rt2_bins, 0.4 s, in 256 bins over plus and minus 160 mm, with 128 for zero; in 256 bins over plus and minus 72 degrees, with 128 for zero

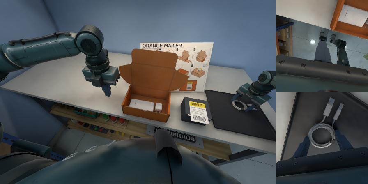R 571 -490 19, 7 -11 -99, -80 -60 0, 69. L 359 199 190, 0 0 -100, -1 -100 0, 0. Base. Camera 107 17 507, 66 14 -74, 21 -98 0

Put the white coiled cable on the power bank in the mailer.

0 128 128 140 128 128 128 114 128 128 128 128 128 128 254 128 128 128
